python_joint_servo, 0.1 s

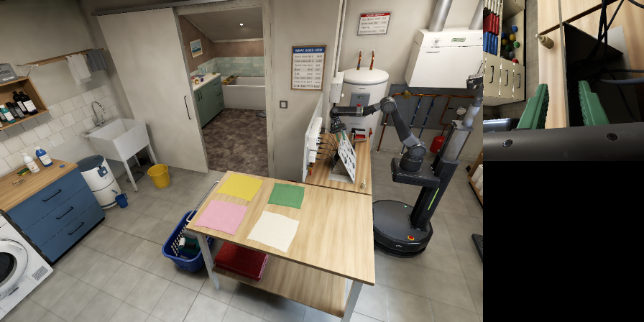R joints -4 45 48 44 108 -70, 603 137 254, -38 64 -67, 87 1 -49, 34. Torso joints 456. Base. Camera 601 1948 1252, 37 -74 -56, -92 -39 -9
arm.servo_j([-0.066, 0.784, 0.829, 0.769, 1.880, -1.216])
arm.gripper.move(0.034)
torso.move(0.456)
base.move(0.000, 0.000, 0.000)

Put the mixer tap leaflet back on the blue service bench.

arm.servo_j([-0.038, 0.798, 0.754, 0.777, 1.944, -1.191])
